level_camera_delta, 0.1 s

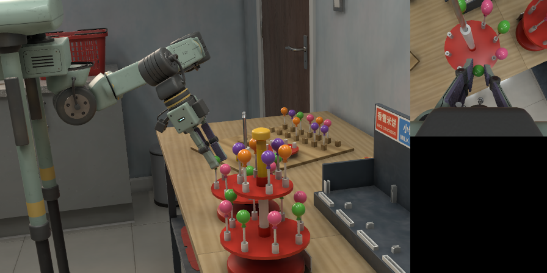R -5 400 1186, 46 88 -10, -26 3 -96, 22. Base. Camera 544, -2 28 96, 100 6 0

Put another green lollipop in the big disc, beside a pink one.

R500500500500500500512 B500500500
